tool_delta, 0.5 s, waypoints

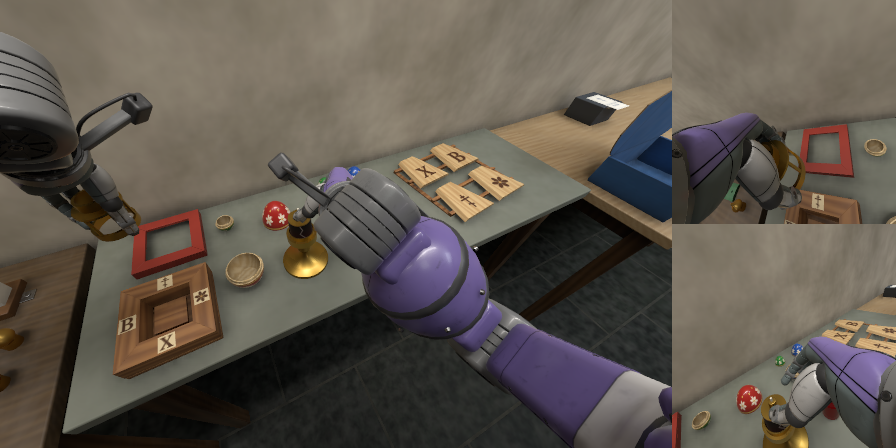R -47 298 304, -58 75 32, 48 0 88, 20, tips 15 23 125, 15 71 125, 6 43 74, -10 40 66. L -322 272 251, 0 100 0, 86 0 -51, 50, tips 15 -14 124, 22 -79 125, 4 -81 125, -13 -73 122. Base. Head -10 49. Camera 1294, 0 75 66, 100 0 0

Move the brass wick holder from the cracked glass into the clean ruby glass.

R500500510500500500490t500508500i500495500m500500501r500500499 L501500500500500500485t503463490i499522495m501512498r500501500 B500500500
